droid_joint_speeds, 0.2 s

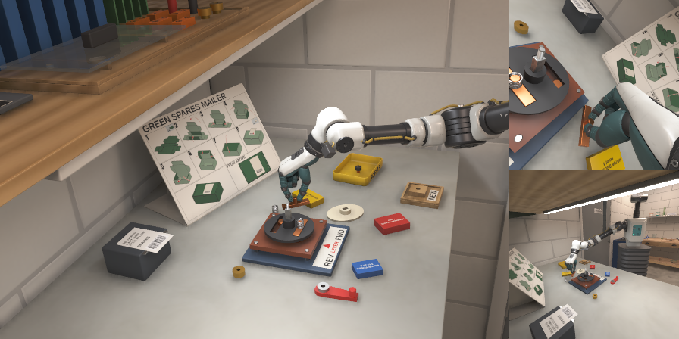R joints 8 59 86 49 -59 15, 467 -589 927, 0 0 -100, 96 -28 0, 1, tips 15 35 124, 16 57 126, 7 44 67, -10 40 59, -21 39 53. Torso joints 377. Base. Camera 795 572 1620, -17 -88 -45, -97 23 -8

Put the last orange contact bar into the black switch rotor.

[0.78, -0.15, -0.10, 0.70, -0.67, -1.50, 1.00, 0.000, 0.000, 0.000, 0.000, 0.000, 0.000, 0.000, 0.001, -0.012, 0.001, 0.003, -0.006, -0.002, 0.005, -0.005, 0.000, 0.000, 0.000, 0.00]
